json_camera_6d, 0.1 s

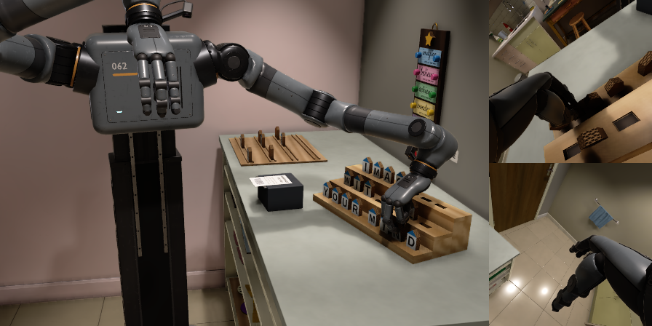R -144 -110 872, 1 95 30, 30 29 -91, 96, tips 17 -13 122, 29 106 123, 6 107 125, -18 107 121. L 377 153 1221, 8 94 34, 91 -21 36, 7, tips 16 -35 123, 24 -58 125, 6 -58 125, -14 -42 56. Base. Camera 1400, -1 -95 -30
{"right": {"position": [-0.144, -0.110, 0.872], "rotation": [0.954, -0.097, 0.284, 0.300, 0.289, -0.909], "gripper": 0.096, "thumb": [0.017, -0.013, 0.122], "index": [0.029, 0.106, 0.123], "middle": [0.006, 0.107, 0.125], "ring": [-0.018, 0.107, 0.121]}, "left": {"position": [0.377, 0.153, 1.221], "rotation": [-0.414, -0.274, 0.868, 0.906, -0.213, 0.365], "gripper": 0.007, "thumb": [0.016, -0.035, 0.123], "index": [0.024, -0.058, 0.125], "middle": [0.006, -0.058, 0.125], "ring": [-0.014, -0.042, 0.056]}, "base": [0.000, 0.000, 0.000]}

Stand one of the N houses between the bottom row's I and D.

{"right": {"position": [-0.144, -0.110, 0.872], "rotation": [0.954, -0.097, 0.284, 0.300, 0.289, -0.909], "gripper": 0.096, "thumb": [0.017, -0.013, 0.122], "index": [0.029, 0.106, 0.124], "middle": [0.006, 0.107, 0.125], "ring": [-0.018, 0.107, 0.121]}, "left": {"position": [0.377, 0.153, 1.221], "rotation": [-0.414, -0.275, 0.868, 0.906, -0.213, 0.365], "gripper": 0.010, "thumb": [0.016, -0.032, 0.123], "index": [0.024, -0.060, 0.125], "middle": [0.006, -0.060, 0.125], "ring": [-0.014, -0.041, 0.056]}, "base": [0.000, 0.000, 0.000]}
